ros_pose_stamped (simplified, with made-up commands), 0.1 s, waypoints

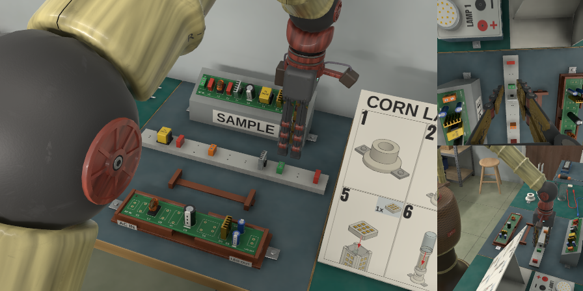R 743 80 952, 0 0 -100, -98 -22 0, 32. Camera 54 -182 1520, 66 41 -63, 55 -84 2
pose: {position: {x: 0.7434, y: 0.0800, z: 0.9516}, orientation: {x: 0.781, y: -0.625, z: -0.001, w: 0.001}}
gripper: {position: 0.0323}

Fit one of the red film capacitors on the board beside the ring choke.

pose: {position: {x: 0.7489, y: 0.0303, z: 0.9389}, orientation: {x: 0.779, y: -0.627, z: 0.002, w: 0.002}}
